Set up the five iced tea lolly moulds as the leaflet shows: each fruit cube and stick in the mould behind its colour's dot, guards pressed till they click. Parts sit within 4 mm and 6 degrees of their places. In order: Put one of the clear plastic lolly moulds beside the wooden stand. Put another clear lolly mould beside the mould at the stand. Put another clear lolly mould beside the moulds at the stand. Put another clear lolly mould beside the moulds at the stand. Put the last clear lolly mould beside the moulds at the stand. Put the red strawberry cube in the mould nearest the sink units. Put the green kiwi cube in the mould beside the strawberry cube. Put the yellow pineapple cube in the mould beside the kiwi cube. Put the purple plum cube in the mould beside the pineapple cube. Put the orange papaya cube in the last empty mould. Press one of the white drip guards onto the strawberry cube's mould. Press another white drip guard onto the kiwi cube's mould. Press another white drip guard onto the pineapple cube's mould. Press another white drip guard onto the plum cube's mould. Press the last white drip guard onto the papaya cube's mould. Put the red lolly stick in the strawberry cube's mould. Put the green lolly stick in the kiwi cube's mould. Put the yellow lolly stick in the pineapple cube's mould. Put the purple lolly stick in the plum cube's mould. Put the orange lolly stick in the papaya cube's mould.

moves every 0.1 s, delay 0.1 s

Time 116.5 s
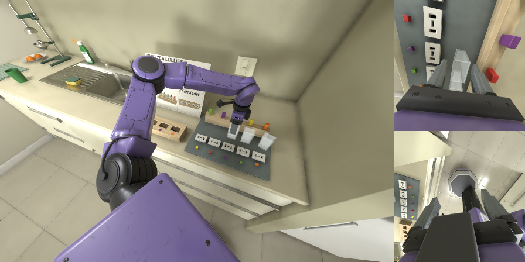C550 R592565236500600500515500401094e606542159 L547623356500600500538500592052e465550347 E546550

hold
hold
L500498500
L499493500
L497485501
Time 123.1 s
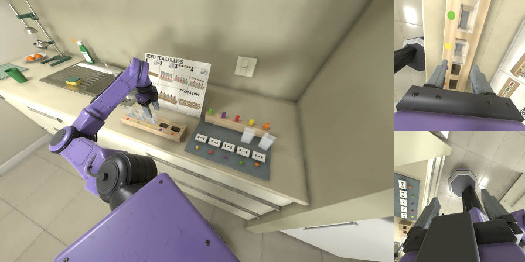C550 R592565236500600500515500401094e606542159 L448614375500600500538500592052e400590312 E546550

L570499484
L572500484
L572500483
L572500483
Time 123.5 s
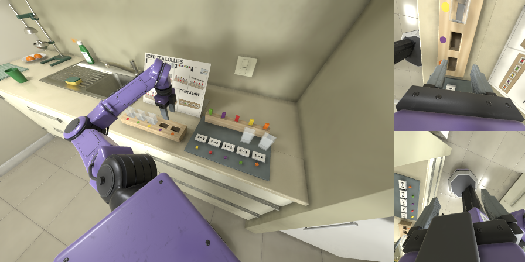C550 R592565236500600500515500401094e606542159 L470614370500600500538501592052e406588321 E546550

L572500483
L573500484
L573499484500499499500
L572499484e545442528
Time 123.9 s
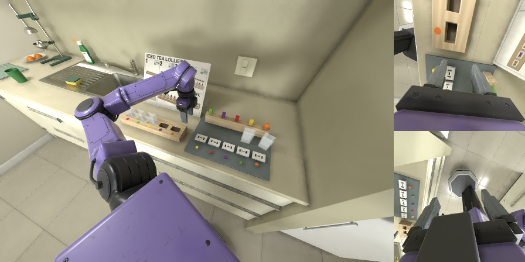C550 R592565236500600500515500401094e606542159 L493614365499600500539501592052e415577333 E546550

L573500484
L574501483
L575501483
L575501482500500498500
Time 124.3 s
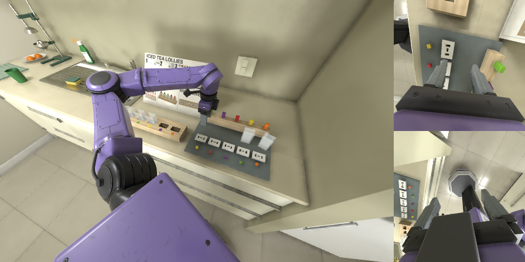C550 R592565236500600500515500401094e606542159 L515614360498600500538501593052e431559342 E546550

L575501482
L575501482
L575500483
L573500483
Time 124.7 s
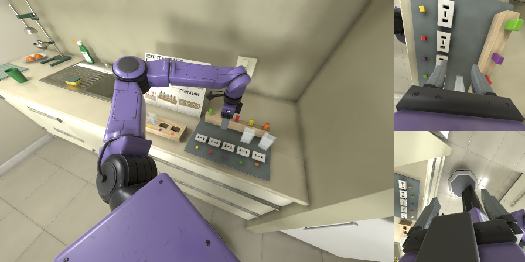C550 R592565236500600500515500401094e606542159 L538614355498600500538500593052e453550346 E546550

L569500484
L558501486
L544501490
L528500494
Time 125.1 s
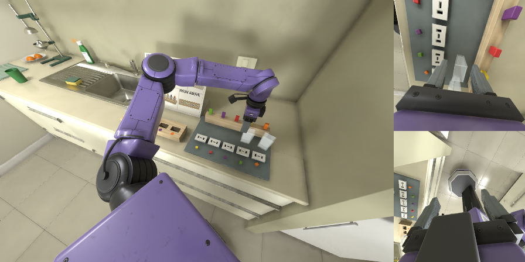C550 R592565236500600500515500401094e605542159 L558614350499600500538500593052e474548345 E546550

L515499497
hold
hold
L501500500
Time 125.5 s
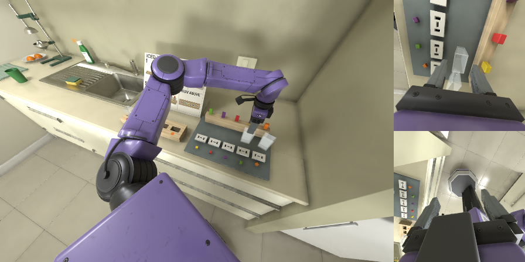C550 R592565236500600500515500401094e606542159 L564614349500600500538500593052e481549344 E546550

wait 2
L500505500
L499511500
L499519500
L500523501
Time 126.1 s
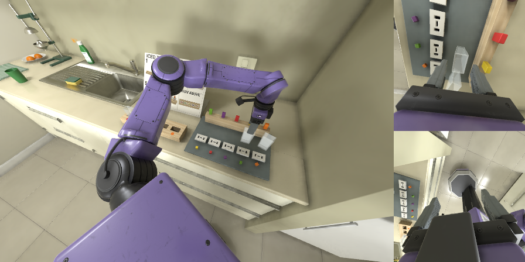C550 R592565236500600500515500401094e606542159 L564616349500600500538500593052e481549344 E546550

L500522500
L500517500
hold
hold
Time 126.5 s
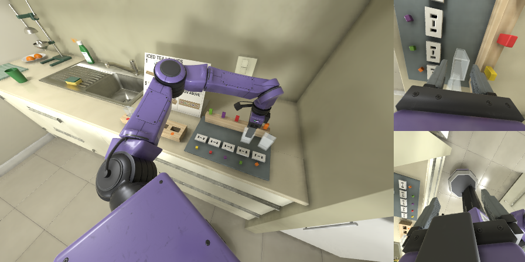C550 R592565236500600500515500401094e606542159 L564622349500600500538500593052e481552345 E546550

hold
L500500500500501500475
hold
L500500500
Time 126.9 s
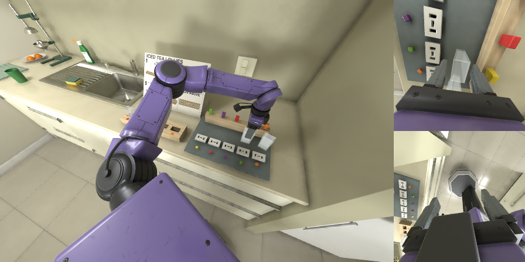C550 R592565236500600500515500401094e606542159 L564623349500600500538500593052e481553345 E546550

hold
L500499500
L499493500
L496485501
L485475503
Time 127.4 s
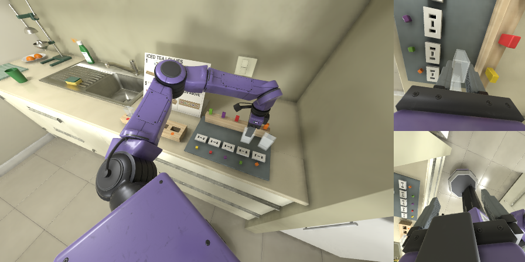C550 R592565236500600500515500401094e606542159 L564623349500600500539500592031e481552345 E546550

L471468505
L456470508
L447477509
L451487509
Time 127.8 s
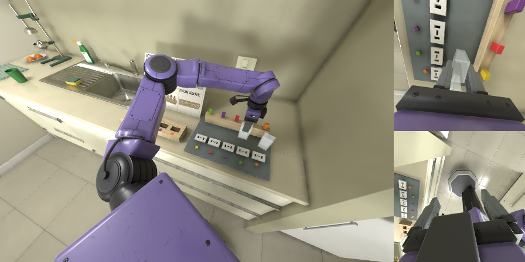C550 R592565236500600500515501401094e605542159 L557614351500600500539500592031e473549345 E546550

L462494507
L478498504
hold
L496500500
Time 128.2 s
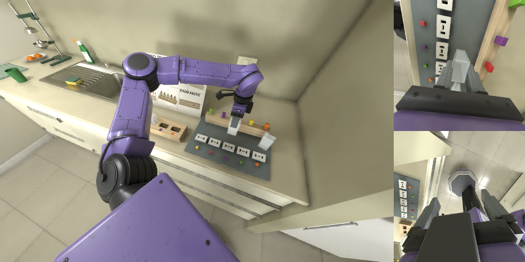C550 R592565236500600500515500401094e606542159 L544611353501600500539500592031e461548346 E546550

hold
hold
hold
L493500502
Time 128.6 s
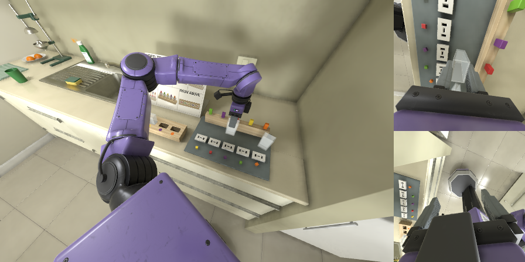C550 R592565236500600500515500401094e606542159 L543611353500600500539500592031e459548346 E546550

L485500503
L468500506
L453499509
L438499512
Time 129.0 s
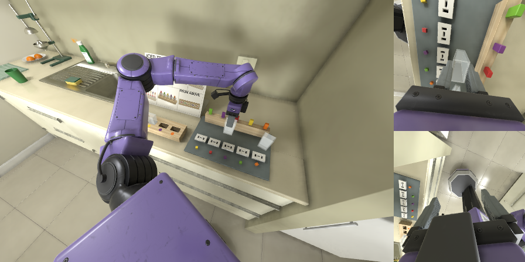C550 R592565236500600500515500401094e605542159 L539611354500600500539500592031e455549346 E546550

L430499513
L426499513
L425500513
L424500513
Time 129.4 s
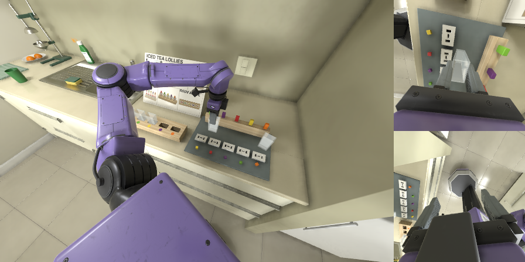C550 R592565236500600500515500401094e606542159 L518611358501600500539499592031e435555343 E546550

L424501512
L425501512
L425501512e464564467
L425501513
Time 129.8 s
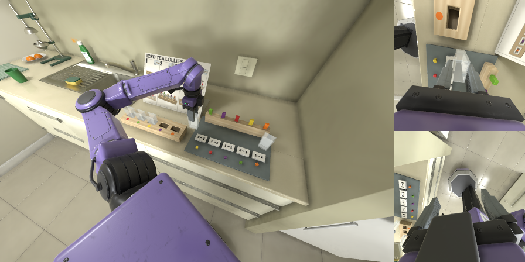C550 R592565236500600500515501401094e606542159 L497610362501600501539499592031e417575334 E546550

L424500513
L426500513
L431500512e474509464
L446503509e480502472
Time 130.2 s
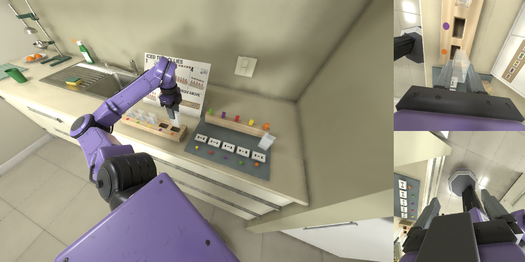C550 R592565236500600500515500401094e606542159 L471611367501600500539499592031e407589323 E546550

L463506507e486500480
L480505504500499501500
L491503502
hold
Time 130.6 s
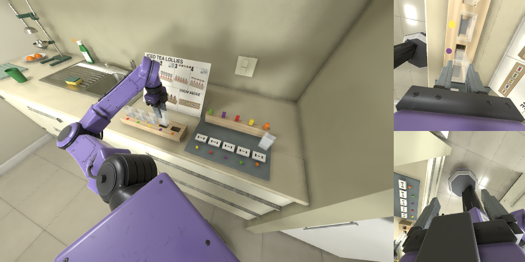C550 R592565236500600500515500401094e606542159 L458612369500600500539500592031e402590315 E546550

hold
L499500500
hold
hold
L500504500
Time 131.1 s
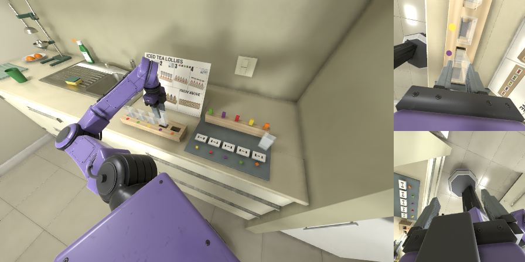C550 R592565236500600500515500401094e606542159 L456612370500600500538500593031e402590315 E546550

L500509500
L501517500
L501523500
L500524500
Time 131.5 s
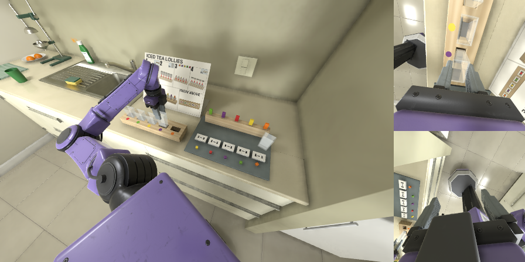C550 R592565236500600500515500401094e606542159 L457615370500600500538500593031e402591314 E546550

L500522500
L500517500
L500512500
L500507500
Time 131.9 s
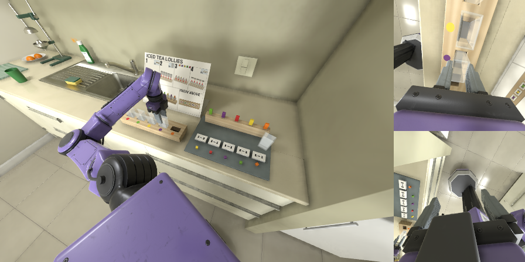C550 R592565236500600500515500401094e606542159 L457622370500600500538500593031e402595312 E546550

hold
hold
L500502500
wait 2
L500502500500500500521
hold
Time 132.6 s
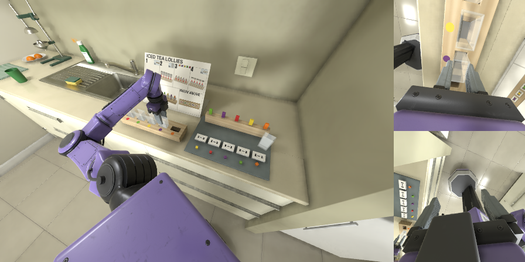C550 R592565236500600501515501401094e606542159 L456623370500600500538500593031e402595312 E546550

hold
hold
L500496499
L500490499
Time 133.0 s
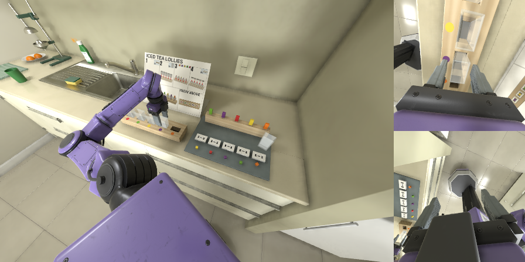C550 R592565236500600500515500401094e606542159 L457624370500600500538500593052e402596312 E546550

L501482500
L503475500
L512474498500501500500
L527479494500502500500
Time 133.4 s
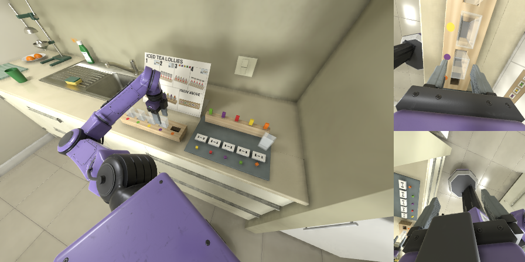C550 R592565236500600500515500401094e606542159 L457619370500600500538500593052e402594313 E546550

L544487489500503500500
L559493486500504500500
L567497484500505500500
L572499483500505500500
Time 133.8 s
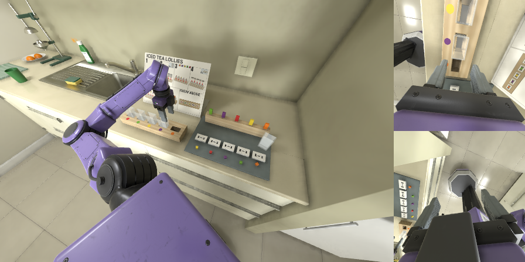C550 R592565236500600500515500401094e606542159 L468614367500600500540500592052e406590320 E546550

L573500482500505500500
L573500482500505499500
L573499482500505499500
L573500482500505498500
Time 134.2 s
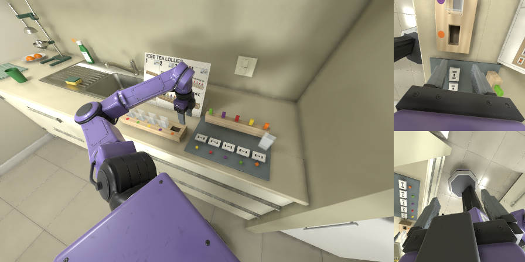C550 R592565236500600500515500401094e606542159 L491614362499600501546500589052e415578333 E546550

L574500482499504498500e557439525
L576501482499504498500e562449521
L577501482499505498500e568461518
L577501481499505498500
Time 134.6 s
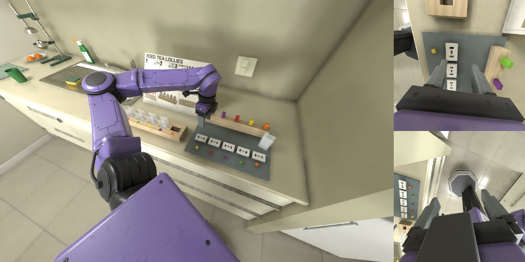C550 R592565236500600500515500401094e606542159 L510614358498600501550500587052e432557342 E546550

L577501481499505498500
L577501480500505498500
L577501480500506498500
L576501481500506498500
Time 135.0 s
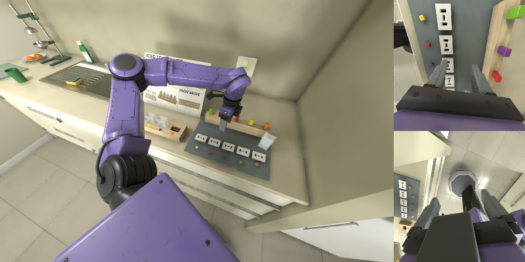C550 R592565236500600500515500401094e606542159 L534614352498600500554501584052e455548345 E546550

L576500481500506498500
L576500481500505498500
L574500482500505498500
L570501483500505499500
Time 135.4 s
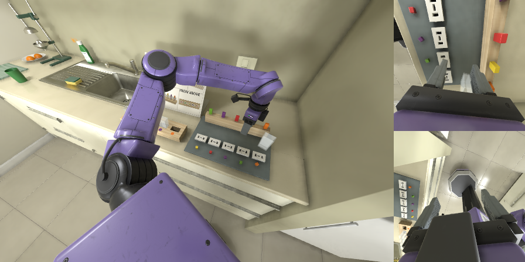C550 R592565236500600500515500401094e606542159 L558614346499600500559501580052e478546343 E546550

L559501485499504499500
L545501489500503499500
L529500493500502498500
hold
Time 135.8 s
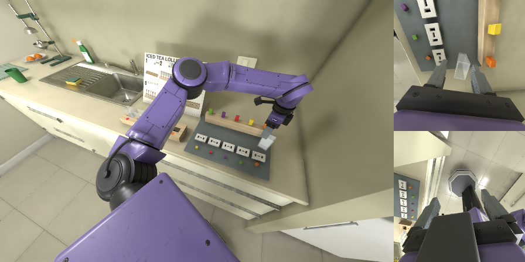C550 R592565236500600500515500401094e605542159 L580614341498600500563501577052e497548336 E546550

L506500499
L502500500
hold
hold
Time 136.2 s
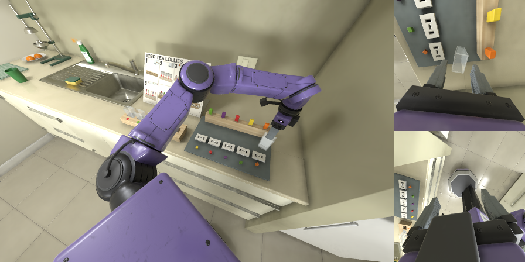C550 R592565236500600500515500401094e606542159 L584614340500600500564500577052e501549335 E546550

hold
L500505500500501500500
L499511500500502500500
L499518501
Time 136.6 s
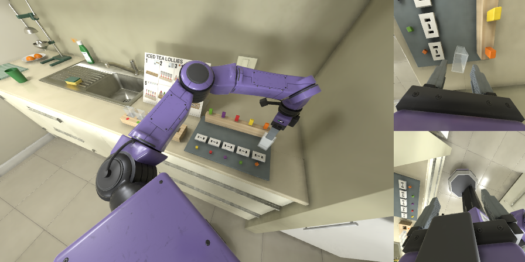C550 R592565236500600500515500401094e606542159 L584615340500600500565500576052e501549335 E546550

L499522501
L500521501500501500500
L500517500
L500510500
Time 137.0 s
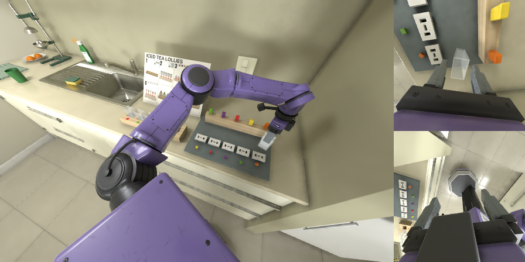C550 R592565236500600500515500401094e605542159 L584621340500600500566500575052e501552336 E546550

hold
hold
L500501500500500500475
hold
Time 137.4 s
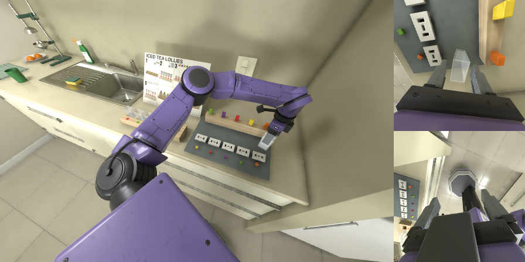C550 R592565236500600500515500401094e606542159 L584623340500600500566500575051e501553336 E546550

L500500500
hold
L500499500
L499493500
L496485501
L484474503500498500500
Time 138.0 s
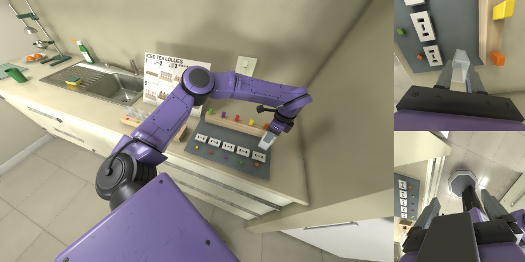C550 R592565236500600500515500401094e605542159 L584623340500600500566500575031e501553336 E546550

L471467506500497500500
L456470509500496500500
L447477510499496500500
L451487509499496501500
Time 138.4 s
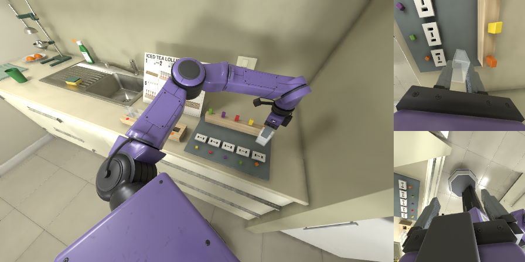C550 R592565236500600500515501401094e605542159 L577614342501600501564499577031e493548339 E546550

L463494507
L478498504500498501500
hold
hold
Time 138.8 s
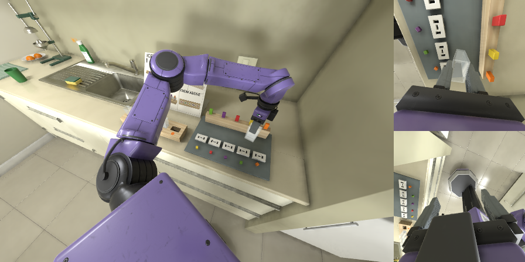C550 R592565236500600500515500401094e606542159 L564611344500600500561500579031e481545342 E546550

hold
hold
hold
hold
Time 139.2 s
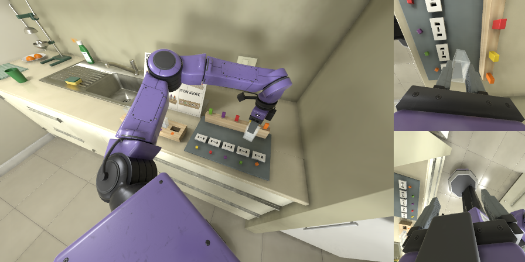C550 R592565236500600500515500401094e606542159 L563611344500600500561500579031e479545342 E546550

L494500501
L487500503500499500500
L472499506500498500500
L458499508500496500500
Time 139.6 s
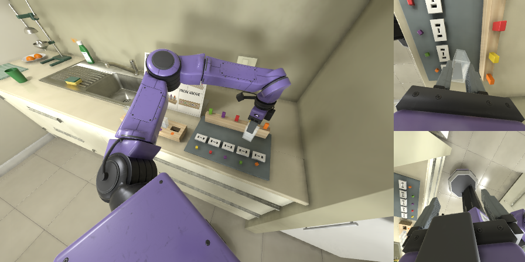C550 R592565236500600500515500401094e605542159 L561611345500600500561500579031e478545343 E546550

L445499511500495500500
L436499513499495500500
L432499514499494501500
L430499514499494501500
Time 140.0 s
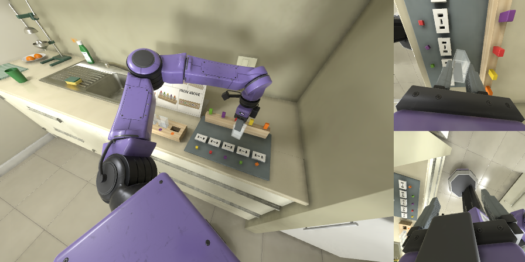C550 R592565236500600500515501401094e606542159 L547611348501600500557499582031e463546345 E546550

L429499514500494501500
L429500513500494501500
L429500513500494501500
L429500513500494501500
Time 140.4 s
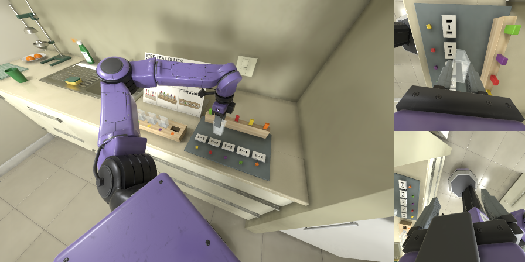C550 R592565236500600500515501401094e606542159 L524610353501600500551499586031e440551343 E546550

L429500513500494502500
L430500513499495502500
L430501512499495502500e459570474
L431501512499494501500e466566470
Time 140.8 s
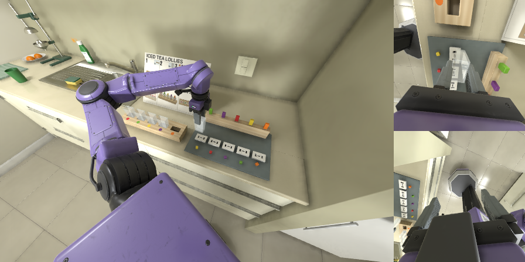C550 R592565236500600500515501401094e606542159 L502610358501600501546499589031e421567337 E546550

L433502512499494501500e470552467
L438502511500494501500
L452504509500495502500
L468506506
